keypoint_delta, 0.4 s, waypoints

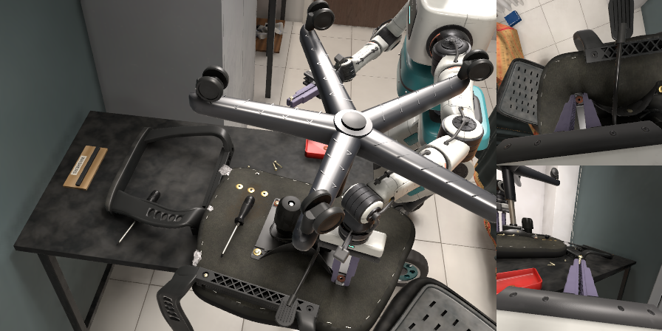R 157 1017 1275, -74 0 -67, -67 0 74, 4. L 229 1004 632, 0 100 0, -94 0 34, 18. Base. Camera 1845, 1 72 70, 100 -2 0

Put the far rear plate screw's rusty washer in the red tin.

R500500500497500503503500496 L508482502501498508491500511 B500500500
